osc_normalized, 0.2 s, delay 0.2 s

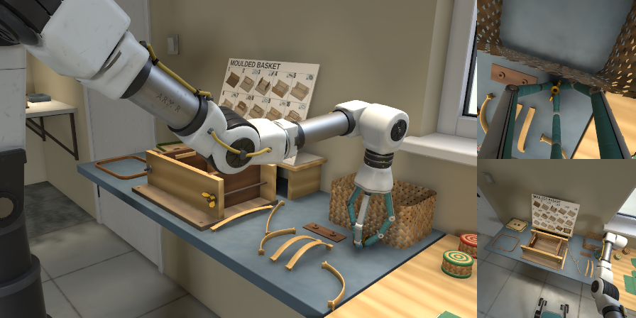R 681 -315 12, 4 11 -99, -33 -94 -12, 16, tips 0 -15 199, 10 6 199, -14 8 199. Base. Camera -170 -720 483, 69 66 -28, 69 -72 0

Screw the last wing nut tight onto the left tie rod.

[0.000, 0.000, 0.000, 0.000, 0.000, 0.000, 0.90, 0.000, 0.007, -0.006, -0.009, -0.007, -0.008, 0.003, -0.010, -0.006, 0.000, 0.000, 0.000]
